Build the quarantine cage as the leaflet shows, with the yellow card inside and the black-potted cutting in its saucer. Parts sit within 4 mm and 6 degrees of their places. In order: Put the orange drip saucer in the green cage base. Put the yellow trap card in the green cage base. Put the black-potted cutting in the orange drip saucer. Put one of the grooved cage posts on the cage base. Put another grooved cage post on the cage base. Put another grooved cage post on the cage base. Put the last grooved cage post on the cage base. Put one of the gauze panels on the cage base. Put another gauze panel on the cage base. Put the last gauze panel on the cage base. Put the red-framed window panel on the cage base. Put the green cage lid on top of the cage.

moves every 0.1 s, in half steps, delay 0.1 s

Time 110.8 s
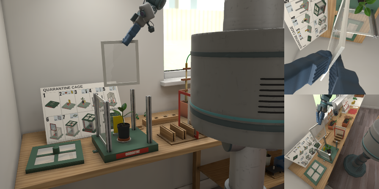C512 R473493537439578485525500403002e543374486

R457516503502476502500
R482528500502488502500
R496522498
hold
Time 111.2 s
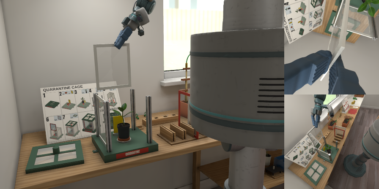C512 R466497538442578475540500408002e536382491

hold
hold
R502498496
R502500496
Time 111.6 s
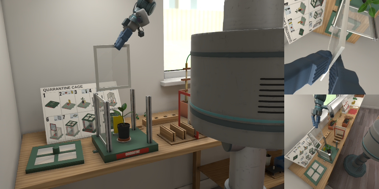C512 R465497538442578475540501408002e536383491

R503502492500498500500
R503504492
R503508492500498500500
R502508496
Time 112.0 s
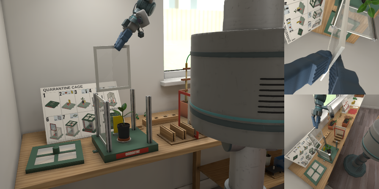C512 R465499537442578475541501409002e535383492

R502508496
R502508498
R502508496
R502506498
